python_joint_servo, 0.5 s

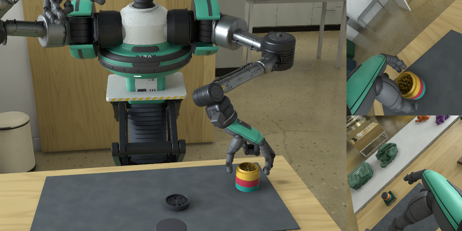R joints 109 59 -52 124 -109 95 -46, 491 -151 455, 55 65 -52, 65 -73 -22, 96, tips 15 -12 123, 24 105 124, 6 106 125, -10 40 66, -22 39 60. L joints 93 40 -94 92 57 -108 134, 552 247 52, 2 1 -100, -12 -99 -1, 78, tips 15 -1 124, 24 -93 125, 6 -94 125, -10 -40 66, -21 -39 60. Torso joints 201. Camera 1527 -17 590, -93 7 -36, 8 100 -1
right.servo_j([1.897, 1.026, -0.900, 2.172, -1.898, 1.655, -0.809])
right.gripper.move(0.096)
right.move_thumb(0.015, -0.012, 0.123)
right.move_index(0.024, 0.105, 0.124)
right.move_middle(0.006, 0.106, 0.125)
right.move_ring(-0.010, 0.040, 0.066)
right.move_little(-0.022, 0.039, 0.060)
left.servo_j([1.615, 0.691, -1.639, 1.600, 0.992, -1.882, 2.341])
left.gripper.move(0.078)
left.move_thumb(0.015, -0.001, 0.124)
left.move_index(0.024, -0.093, 0.125)
left.move_middle(0.006, -0.094, 0.125)
left.move_ring(-0.010, -0.040, 0.066)
left.move_little(-0.021, -0.039, 0.060)
torso.move(0.201)

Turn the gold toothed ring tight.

right.servo_j([1.895, 1.027, -0.900, 2.172, -1.898, 1.652, -0.810])
right.move_middle(0.005, 0.106, 0.125)
right.move_little(-0.021, 0.039, 0.060)
left.servo_j([1.701, 0.536, -1.756, 1.309, 1.311, -1.956, 2.703])
left.gripper.move(0.069)
left.move_thumb(0.015, -0.005, 0.124)
left.move_index(0.024, -0.088, 0.125)
left.move_middle(0.006, -0.089, 0.125)
